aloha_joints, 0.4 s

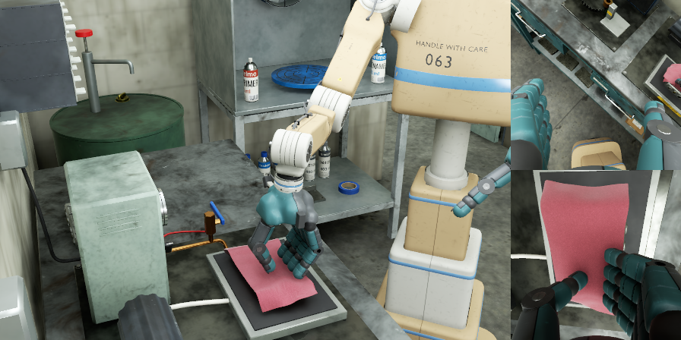R joints 49 13 53 11 -97 -130, 674 -268 101, 7 -6 -100, -71 70 -9, 25, tips 0 -27 181, 43 24 183, 14 24 183, -14 24 183, -43 24 183. L joints 27 10 114 20 -104 108, 594 177 248, 53 -21 -82, -6 -98 21, 156, tips 0 97 180, 43 -93 183, 14 -93 183, -14 -93 183, -43 -93 183. Torso joints 677. Camera 1656 127 837, -82 -38 -44, -41 91 -2
[0.465, 0.177, 1.997, 0.345, -1.813, 1.879, 1.00, 0.000, 0.097, 0.180, 0.043, -0.093, 0.183, 0.014, -0.093, 0.183, -0.014, -0.093, 0.183, -0.043, -0.093, 0.183, 0.853, 0.229, 0.926, 0.187, -1.687, -2.268, 0.16, 0.000, -0.027, 0.181, 0.043, 0.024, 0.183, 0.014, 0.024, 0.183, -0.014, 0.024, 0.183, -0.043, 0.024, 0.183, 0.677]

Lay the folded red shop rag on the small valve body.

[0.465, 0.177, 1.997, 0.344, -1.813, 1.879, 1.00, 0.000, 0.097, 0.180, 0.043, -0.093, 0.183, 0.014, -0.093, 0.183, -0.014, -0.093, 0.183, -0.043, -0.093, 0.183, 0.836, 0.237, 0.955, 0.193, -1.702, -2.271, 0.16, 0.000, -0.027, 0.181, 0.043, 0.024, 0.183, 0.014, 0.024, 0.184, -0.014, 0.024, 0.184, -0.043, 0.024, 0.183, 0.677]
